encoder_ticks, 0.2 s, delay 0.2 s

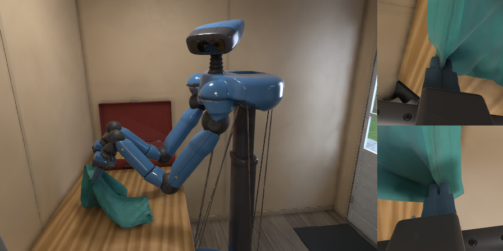R joints -15 32 102 -8 -103 -100, 660 -88 245, 52 0 -85, 80 36 49, 2. L joints -19 28 109 -10 -107 -66, 620 71 242, 51 0 -86, -84 -18 -50, 5. Torso joints 665. Base. Camera 297 1166 785, -11 -96 -27, -99 12 -2
1873,2416,3203,1956,875,916,2,1835,2370,3284,1938,829,1296,5,665,0,0,2048

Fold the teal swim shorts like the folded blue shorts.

1844,2361,3280,1942,835,951,0,1833,2308,3367,1938,793,1274,0,665,0,0,2048
